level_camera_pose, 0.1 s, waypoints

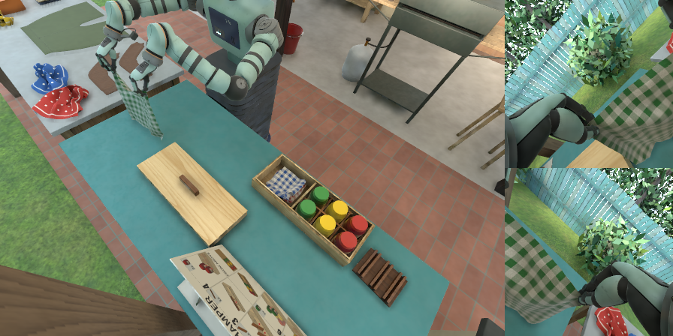R -511 597 836, 0 99 -13, -69 -9 -72, 0, tips 12 36 105, 18 41 105, 3 39 105. L -353 581 696, -8 99 -7, 67 10 74, 0, tips 13 -35 104, 19 -45 105, 3 -40 104. Base. Camera 1646, 6 83 55, 100 -7 0
R372649459500599487431491428000t500500500i500500500m500500500 L412645424492599493567510574000t500500500i500500500m500500500 B500500500

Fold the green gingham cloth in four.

R372648460494599492433490427000t502515495i498491497m501496498 L411647423493599493567510573001t501490496i499507497m500502499
